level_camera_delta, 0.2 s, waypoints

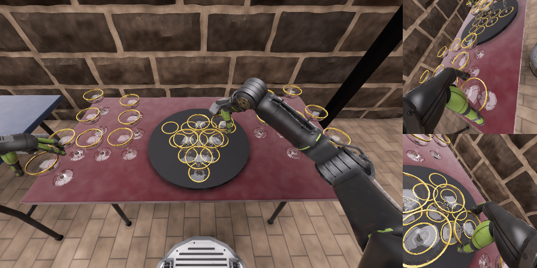R 84 433 452, 5 100 3, -43 -1 90, 82, tips 15 -1 125, 24 96 126, 6 95 126, -10 43 56, -22 42 51. L -530 450 278, 0 100 1, -70 0 -71, 96, tips 15 12 123, 24 -106 124, 6 -106 125, -10 -40 66, -22 -39 59. Base. Head 0 48. Camera 545, 0 74 67, 100 0 0

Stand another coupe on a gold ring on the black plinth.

R500502500500500499485t500510501i500493501m500497500r500500500l501499501 L500502500500500500500t500501500i500500500r500500500l500500500 E500501
